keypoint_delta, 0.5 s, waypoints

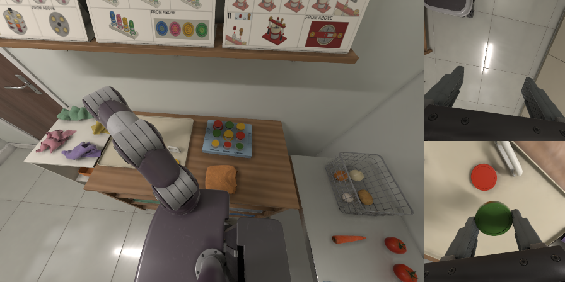R -440 720 458, -3 100 3, -74 -1 -67, 55. L -410 648 -474, 0 100 0, -7 0 -100, 94. Base. Head -86 57. Camera 839, 0 84 54, 100 0 0

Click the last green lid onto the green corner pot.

R701494499510500475497500545 L500500500 B500500500 E501500
